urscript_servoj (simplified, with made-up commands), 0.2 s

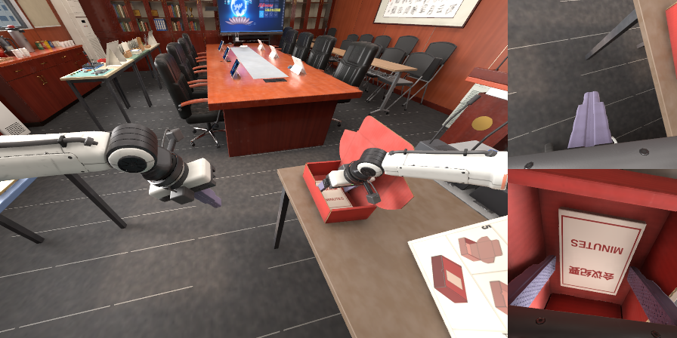R joints 95 54 -122 92 70 -45 -133, 576 -349 24, 41 -3 -91, -4 100 -5, 115. L joints 100 45 -102 120 83 -59 81, 449 79 156, 26 -33 -91, 1 -94 34, 0. Torso joints 371. Base. Head -4 42. Camera 153 -6 546, 74 -5 -67, -7 -100 0
right: servoj([1.6518, 0.9453, -2.1263, 1.6026, 1.2216, -0.7885, -2.3213])
right: rq_move(26)
left: servoj([1.7476, 0.7777, -1.7863, 2.0872, 1.4545, -1.0328, 1.4052])
left: rq_move(255)
set_torso([0.371])
set_base([0.000, 0.000, 0.0000])
set_head([-0.0712, 0.7386])

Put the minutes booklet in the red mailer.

right: servoj([1.6782, 0.9587, -2.1175, 1.6218, 1.2383, -0.8172, -2.3353])
left: servoj([1.7478, 0.7783, -1.7862, 2.0883, 1.4542, -1.0328, 1.4057])
